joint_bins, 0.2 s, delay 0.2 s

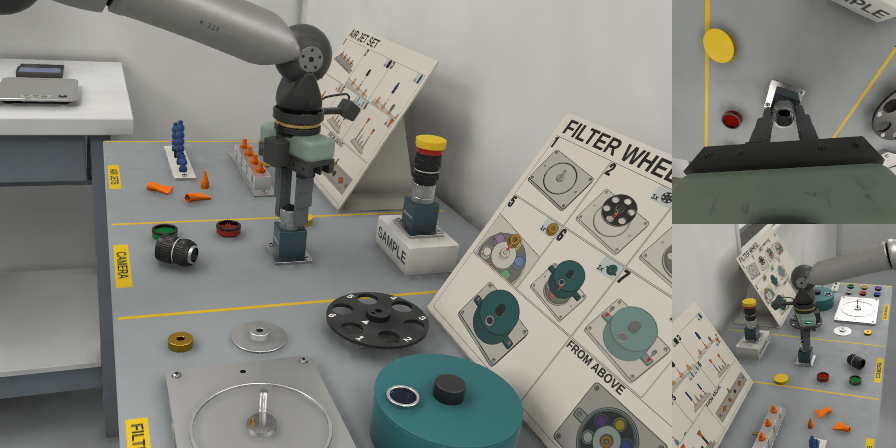R joints -28 55 -30 59 26 71 158, 692 165 929, 0 0 -100, 39 -92 0, 31. Torso joints 497. Camera 431 -694 1292, 33 86 -39, 94 -32 9

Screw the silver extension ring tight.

128 128 128 128 128 128 128 139 128
